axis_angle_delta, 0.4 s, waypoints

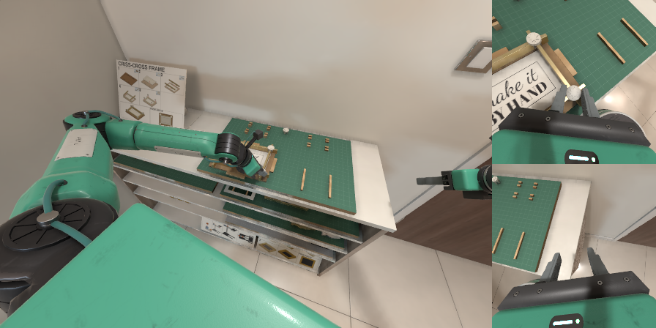R 654 -285 966, 50 29 -82, 51 -86 0, 52. L 538 199 859, 49 -35 -80, -58 -81 0, 29. Base. Camera 123 38 1377, 59 33 -74, 48 -88 0

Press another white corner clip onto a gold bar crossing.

right position: 0.0 0.0 -0.1; rotation: 0.69 0.72 0.05 0.1
left position: 0.0 0.0 -0.3; rotation: 0.13 0.99 -0.01 0.1; gripper: 5.2
